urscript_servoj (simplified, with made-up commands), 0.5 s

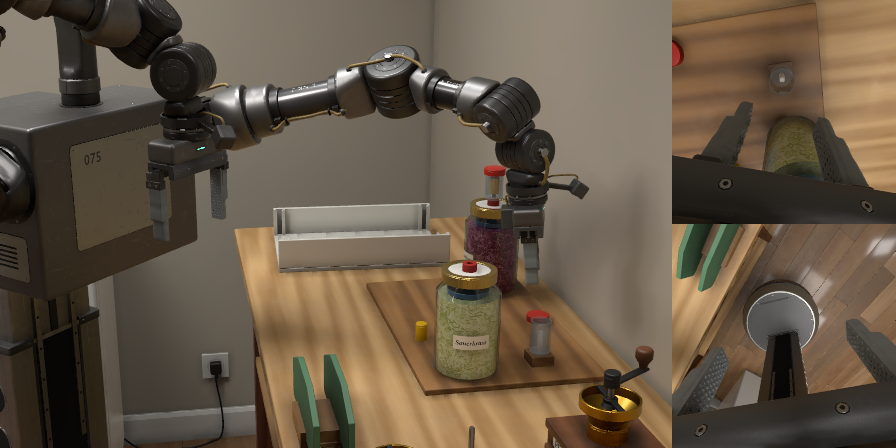R joints 153 15 -119 124 -46 45 -159, 370 -109 347, 0 0 -100, 0 -100 0, 110. L joints 109 25 -124 51 -76 24 -44, 681 389 182, 11 4 -99, 35 -94 0, 58. Torso joints 751. Base. Camera 1270 -1118 764, -52 80 -30, 84 55 0
right: servoj([2.6728, 0.2678, -2.0747, 2.1594, -0.8074, 0.7878, -2.7802])
right: rq_move(0)
left: servoj([1.8989, 0.4398, -2.1590, 0.8967, -1.3231, 0.4242, -0.7601])
left: rq_move(122)
set_torso([0.751])
set_base([0.000, 0.000, 0.0000])

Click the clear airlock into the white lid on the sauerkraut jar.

left: servoj([1.7697, 0.4254, -2.0972, 0.8268, -1.2944, 0.3097, -0.4448])
